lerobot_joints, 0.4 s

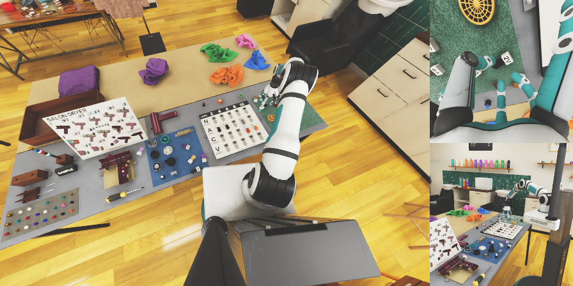R joints 23 66 62 1 52 -54, 689 -267 869, 1 1 -100, 86 50 1, 43, tips 0 -31 147, 112 -37 129, 17 23 147, -17 23 147, -112 -37 129. Torso joints 763. Base. Camera 4 179 1688, 42 -4 -90, -10 -100 0
{"j1.pos": 23.3, "j2.pos": 65.8, "j3.pos": 62.2, "j4.pos": 0.7, "j5.pos": 51.7, "j6.pos": -53.8, "grip.pos": 27, "thumb_x.pos": 0.0, "thumb_y.pos": -30.7, "thumb_z.pos": 146.5, "index_x.pos": 111.6, "index_y.pos": -36.5, "index_z.pos": 129.3, "middle_x.pos": 16.9, "middle_y.pos": 23.1, "middle_z.pos": 146.9, "ring_x.pos": -17.0, "ring_y.pos": 23.2, "ring_z.pos": 146.5, "little_x.pos": -111.6, "little_y.pos": -36.5, "little_z.pos": 129.3, "t1.pos": 763.4, "forward.pos": 0.0, "left.pos": 0.0, "turn_left.pos": 0.0}

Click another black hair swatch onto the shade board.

{"j1.pos": 22.7, "j2.pos": 66.8, "j3.pos": 62.5, "j4.pos": 0.0, "j5.pos": 50.4, "j6.pos": -51.2, "grip.pos": 27, "thumb_x.pos": 0.0, "thumb_y.pos": -30.2, "thumb_z.pos": 146.6, "index_x.pos": 111.9, "index_y.pos": -36.6, "index_z.pos": 129.1, "middle_x.pos": 16.9, "middle_y.pos": 23.0, "middle_z.pos": 146.9, "ring_x.pos": -16.9, "ring_y.pos": 22.9, "ring_z.pos": 146.4, "little_x.pos": -111.9, "little_y.pos": -36.6, "little_z.pos": 129.1, "t1.pos": 763.4, "forward.pos": 0.0, "left.pos": 0.0, "turn_left.pos": 0.0}
